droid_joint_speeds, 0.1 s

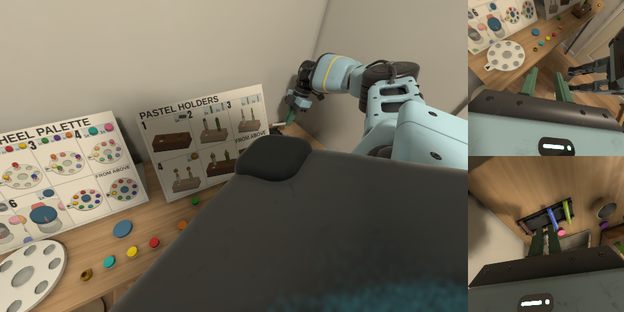R joints 116 89 -117 54 -62 78 -92, 315 -737 82, 12 25 -96, -78 62 7, 10. L joints 71 80 -46 111 -50 71 121, 412 296 249, 7 -77 -63, -99 -10 2, 34. Torso joints 468. Base. Head -54 46. Camera 120 -66 548, 41 -57 -72, -81 -58 0

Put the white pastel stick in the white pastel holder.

[0.20, 0.53, 0.46, 0.70, -0.28, 0.36, 1.03, 1.00, 0.00, 0.00, 0.00, 0.00, 0.00, 0.00, 0.00, 0.69, 0.000, 0.000, 0.000, 0.00, 0.00, 0.00]
